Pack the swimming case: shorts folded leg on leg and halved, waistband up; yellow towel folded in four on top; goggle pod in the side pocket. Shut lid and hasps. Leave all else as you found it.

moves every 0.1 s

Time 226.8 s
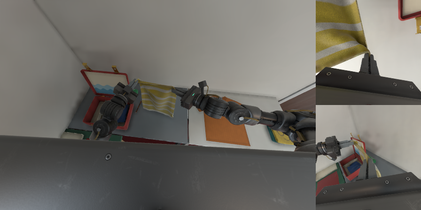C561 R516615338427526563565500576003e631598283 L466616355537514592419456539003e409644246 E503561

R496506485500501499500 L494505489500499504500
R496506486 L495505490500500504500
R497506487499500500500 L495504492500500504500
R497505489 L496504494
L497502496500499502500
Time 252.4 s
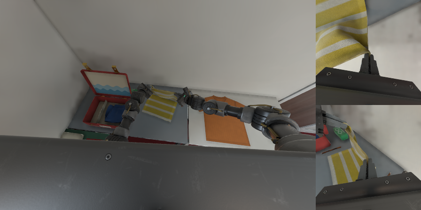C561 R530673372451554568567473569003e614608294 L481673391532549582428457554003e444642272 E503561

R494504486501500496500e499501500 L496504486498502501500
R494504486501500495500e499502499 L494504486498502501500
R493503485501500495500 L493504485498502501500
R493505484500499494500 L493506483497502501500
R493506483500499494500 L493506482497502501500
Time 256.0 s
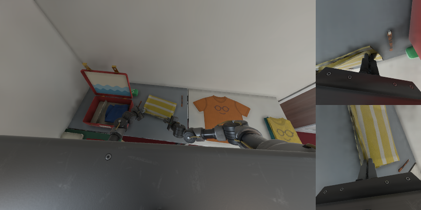C561 R518713336477571567531440574003e591629286 L466713357537571560443466575003e428646254 E503561

R500502494502496494500 L496502495495497494500
R499503493502496494500 L496503494495496493500
R499503493502495493500 L495503494494496493500e505500498
R499504492502495493500 L495504494494496493500e510500498
R500503494502496494500 L496503495495496493500e511500499
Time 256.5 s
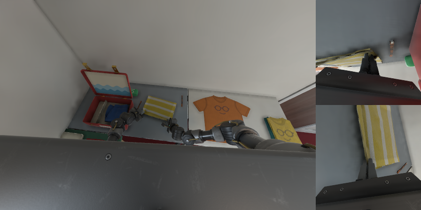C561 R517714333479571568519435574003e588629286 L465714354542571557435480573003e430646253 E503561

R501502495501497495500 L497503496496496494500e509500499
R501501497501498496500 L498502497
L499501498498499499500
hold
hold
hold
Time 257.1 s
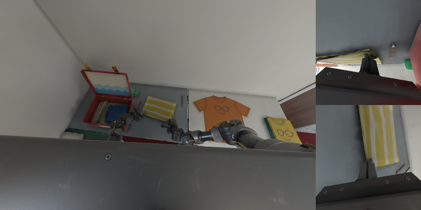C561 R517715332481571568515433573003e587630286 L464714353544570556432485572003e432646253 E503561

R500500499500500500523 L499501500500499500523
hold
R500499499 L499501500500500500500
hold
hold
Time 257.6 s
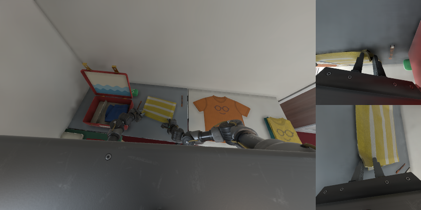C561 R517715332481571568514433573026e587630286 L464715353544570556432485572026e432646253 E503561

hold
L500499500
R500499499 L499498499
R500498497 L498498498
R501497495 L497498497e503500496
R501497493 L495497495e505500494
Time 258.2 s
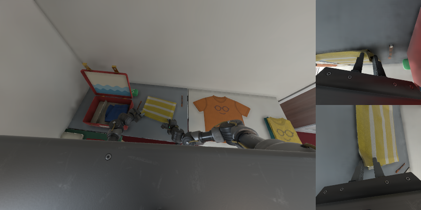C561 R518714331481571568514433573026e588630286 L463714352544570556432485572026e432646252 E503561

R502497490 L492496493e504500492
R504496484 L487495490e499501490
R505494479 L482494488
R505491478500501501500 L480492488500500501500
R504488482499502502500 L480490489500500503500
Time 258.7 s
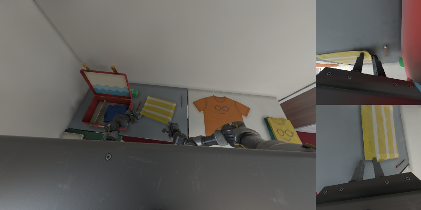C561 R519711322480571568516434573026e589630284 L456711347543571556433484572026e431647247 E503561

R502484488499502502500 L483485492501500504500
R501480492499502502500e506495504 L490480494501502505500
R502478495500502502500 L495477497501502505500
R502478497500503502500 L499478499500501505500
R501484498500502502500 L500484499500501503500e507500496
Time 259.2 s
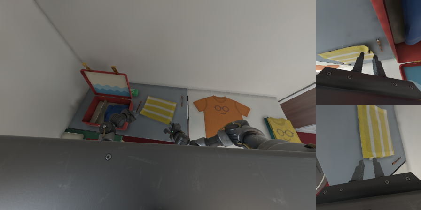C561 R520701319481571568521435573026e593628285 L453701345538574556436478573026e429646241 E503561

L500491500
R500498500
R500500501
hold
hold
hold
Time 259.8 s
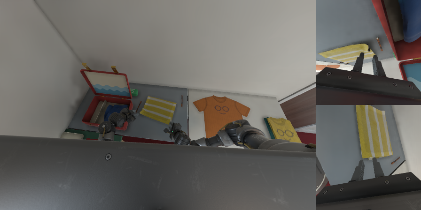C561 R521700319480571568521435573026e594628285 L453700345538574555436477574026e431646241 E503561

R500498503499499498534 L501498500501502503534
R499496506499497497500 L503497500503505505500
R499494508499496496500 L504496501504507506500
R499494508498496495500 L504496501504508506500
R499494509498496495500 L505496501504508507500
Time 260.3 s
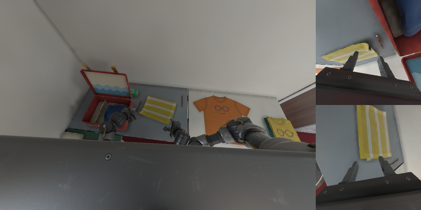C561 R520698321481573566515436575060e595625288 L454699345537574556445470578060e430646241 E503561

R499494510498495495500 L506495501504509507500
R498493510498495494500 L506495501504509508500
R498492511498494494500 L506495501505510509500
R498492512498494493500 L507495500505511509500
R499493512497494493500e507493505 L506495500505511509500
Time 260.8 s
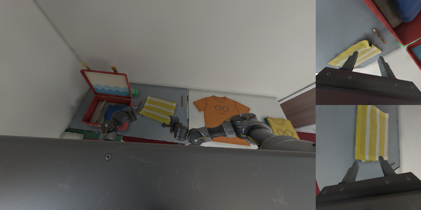C561 R520695327483577562501437578060e598621292 L457696345536575555463457582060e428646241 E503561

R498492512497494493500 L507494501505512509500
R498492514497493493500 L508494501506512510500
R497493514497493493500 L508494502506512511500
R498492514498493492500 L509494501506513511500
R497493514497493492500 L509494501506514511500
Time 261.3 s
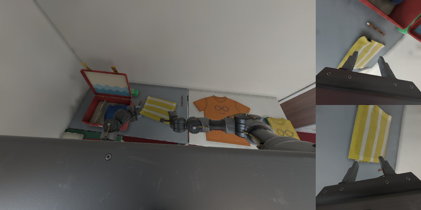C561 R518691333486581556485442580060e599621291 L461693346534576555489445583060e424646242 E503561

R497493515497492491500 L509495501506514511500
R496494516497492491500 L509495501507514512500
R496494516497492491500 L510495501507514512500
R497495517497492491500 L510495501507515512500e487498507
R496496516497492491500 L510495502507515512500e487498509
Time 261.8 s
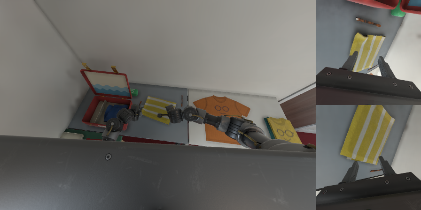C561 R517688341492586551466450579060e592626289 L466691346532576556521437574060e420646245 E503561

R496496517497492491500 L510495502507515513500e488498509
R496497516497491491500 L511496501507515513500e490499510
R496498517496490492500 L511496501506515513500
R496498517495490494500 L511497501505515512500
R495498518495490495500 L511497502504515512500
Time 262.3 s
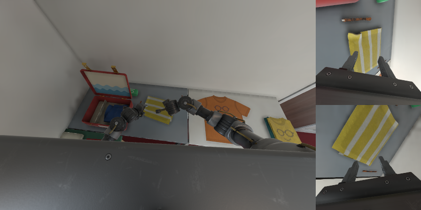C561 R515686350496590544447461575060e581627293 L471689347530577556553437557060e415645250 E503561

R495499517495490495500 L511497501504516512500
R495499517495489495500 L512497502503516513500
R495498518495489496500 L512497501503516513500
R494499517495490496500 L512497501503515512500
R495499517495490496500 L512497501503515512500
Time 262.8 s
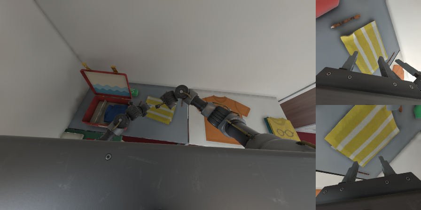C561 R512686358496593535432472567060e572622302 L477687348528580553578449536060e412644259 E503561

R494499517495490496500 L512498501503514512500
R494499517495490496500 L511498501503514512500
R494499516495490496500 L511498501503514511500
R494499515496490495500 L511497502503514511500
R495499515496491496500 L511498501503513511500
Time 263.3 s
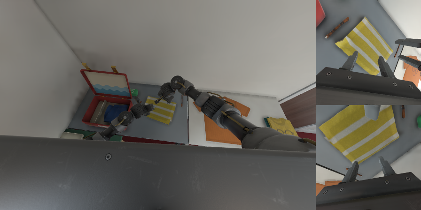C561 R510686367497596527419482556060e563613311 L482686349524582551593465513060e411642268 E503561

R494499515496492496500 L511498501503513510500
R494499515496492496500 L510499501503513510500
R494499514496492496500 L510499501502512509500
R495499513496492497500 L509499500502511509500
R495499512497493497500 L510498500502511508500
